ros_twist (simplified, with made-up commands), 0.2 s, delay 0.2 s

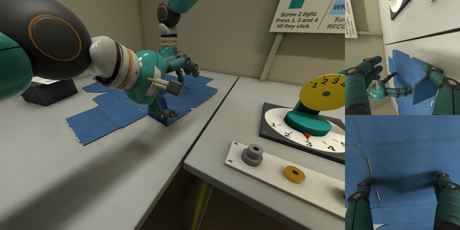R 526 -413 836, 0 0 -100, -1 100 0, 126, tips 0 -75 146, 12 74 147, -12 74 147. L 354 -285 909, -1 -86 -51, 1 51 -86, 87, tips 0 52 146, 12 -52 147, -12 -52 147. Base. Head -46 35. Camera 168 -62 1044, 57 -59 -57, -72 -70 0

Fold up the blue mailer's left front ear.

right_twist: {linear: {x: 0.000, y: 0.000, z: 0.000}, angular: {x: 0.00, y: 0.00, z: 0.00}}
right_gripper: {position: 0.117}
right_thumb: {thumb_x: 0.000, thumb_y: 0.000, thumb_z: 0.000}
right_index: {index_x: 0.000, index_y: 0.000, index_z: 0.000}
right_middle: {middle_x: 0.000, middle_y: 0.000, middle_z: 0.000}
left_twist: {linear: {x: 0.072, y: 0.002, z: 0.060}, angular: {x: 0.00, y: 0.00, z: 0.00}}
left_gripper: {position: 0.087}
left_thumb: {thumb_x: 0.000, thumb_y: 0.000, thumb_z: 0.000}
left_index: {index_x: 0.000, index_y: 0.000, index_z: 0.000}
left_middle: {middle_x: 0.000, middle_y: 0.000, middle_z: 0.000}
cmd_vel: {linear: {x: 0.000, y: 0.000}, angular: {z: 0.00}}
head: {pan: 0.00, tilt: 0.00}
